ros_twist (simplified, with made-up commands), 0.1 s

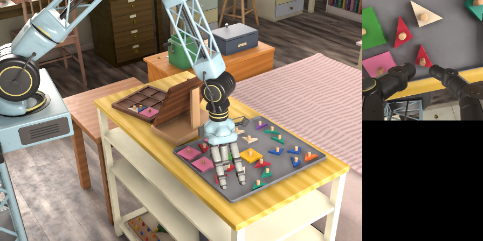R 585 -243 63, 0 0 -100, -16 -99 0, 20, tips 0 -23 176, 30 126 156, 0 21 178, -30 126 156. Base. Camera -34 -1352 983, 35 79 -51, 90 -43 -4

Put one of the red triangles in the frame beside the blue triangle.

twist: {linear: {x: -0.002, y: -0.010, z: -0.047}, angular: {x: 0.00, y: -0.01, z: -0.13}}
gripper: {position: 0.020}
thumb: {thumb_x: 0.000, thumb_y: 0.000, thumb_z: 0.000}
index: {index_x: 0.000, index_y: 0.000, index_z: 0.000}
middle: {middle_x: 0.000, middle_y: 0.000, middle_z: 0.000}
ring: {ring_x: 0.000, ring_y: 0.000, ring_z: 0.000}
cmd_vel: {linear: {x: 0.000, y: 0.000}, angular: {z: 0.00}}
